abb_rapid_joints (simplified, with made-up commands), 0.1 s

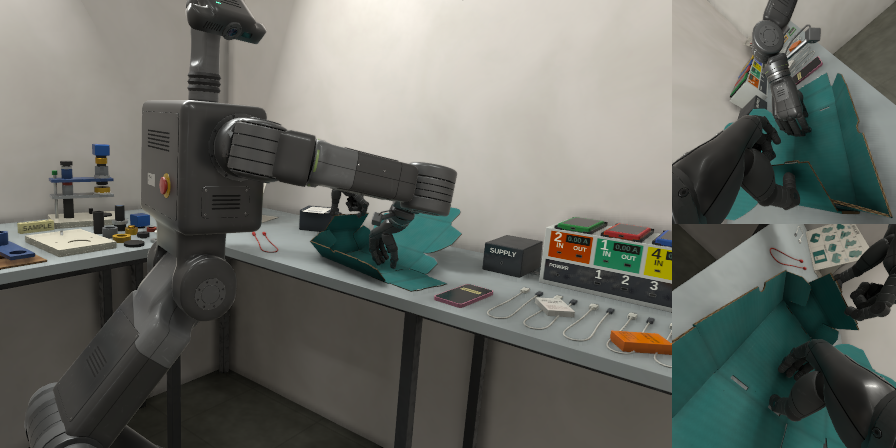R joints 80 25 -94 81 97 -44 -50, 521 -4 20, 25 0 -97, -7 100 -2, 36, tips 15 21 124, 21 72 126, 4 73 125, -12 73 122, -28 75 109. L joints 53 43 -44 108 72 -67 -18, 488 126 118, 19 -6 -98, -43 89 -14, 30, tips 16 -16 107, 16 -77 107, 6 -44 74, -10 -40 66, -22 -39 60. Torso joints 306. Base. Camera -407 -1064 395, 57 80 -19, 82 -57 5
T_ROB_R: MoveAbsJ [80.3,25.3,-94.3,81.3,97.0,-43.8,-49.8], v10, fine, tool0;
T_ROB_R: g_MoveTo 35.9;
T_ROB_R: Set_thumb [15.3,21.3,124.3];
T_ROB_R: Set_index [21.1,71.7,125.5];
T_ROB_R: Set_middle [4.1,72.6,125.5];
T_ROB_R: Set_ring [-12.4,73.2,121.7];
T_ROB_R: Set_little [-27.5,74.9,108.9];
T_ROB_L: MoveAbsJ [52.5,43.4,-44.4,107.9,72.0,-66.9,-17.5], v10, fine, tool0;
T_ROB_L: g_MoveTo 29.9;
T_ROB_L: Set_thumb [16.1,-15.7,106.9];
T_ROB_L: Set_index [16.0,-77.5,107.2];
T_ROB_L: Set_middle [6.3,-43.6,74.5];
T_ROB_L: Set_ring [-10.1,-40.1,66.4];
T_ROB_L: Set_little [-21.6,-39.1,59.9];
Set_torso [305.9];
Set_base [0.0,0.0,0.0];

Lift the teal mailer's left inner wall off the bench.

T_ROB_R: MoveAbsJ [80.0,24.7,-95.2,80.7,96.2,-43.9,-49.5], v80, fine, tool0;
T_ROB_R: g_MoveTo 41.4;
T_ROB_R: Set_thumb [15.4,21.2,124.3];
T_ROB_R: Set_index [22.8,82.5,127.1];
T_ROB_R: Set_middle [4.1,72.8,125.5];
T_ROB_R: Set_ring [-12.4,73.1,121.7];
T_ROB_R: Set_little [-27.5,75.6,108.9];
T_ROB_L: MoveAbsJ [52.3,43.4,-44.4,107.8,71.7,-66.6,-17.5], v80, fine, tool0;
T_ROB_L: g_MoveTo 29.7;
T_ROB_L: Set_thumb [17.0,-15.5,106.0];
T_ROB_L: Set_index [15.9,-77.3,107.1];
T_ROB_L: Set_ring [-10.2,-40.1,66.6];
T_ROB_L: Set_little [-21.0,-39.2,60.2];
Set_base [-0.1,0.0,0.0];
